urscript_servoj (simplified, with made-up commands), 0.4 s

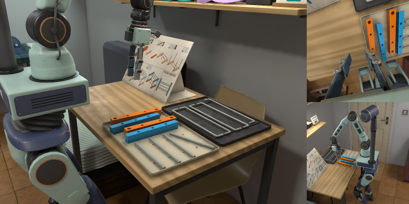R joints 0 20 13 125 -2 44 17, 365 81 183, -15 1 -99, -6 -100 -1, 44. Torso joints 398. Base. Camera -189 -873 498, 52 77 -37, 83 -56 0
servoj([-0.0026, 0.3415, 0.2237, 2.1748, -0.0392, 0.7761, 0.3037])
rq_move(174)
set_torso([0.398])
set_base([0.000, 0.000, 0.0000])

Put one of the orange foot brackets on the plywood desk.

servoj([0.0796, 0.5460, 0.1581, 2.2110, -0.0740, 0.6216, 0.2194])
rq_move(187)
set_base([0.000, 0.000, -0.0002])
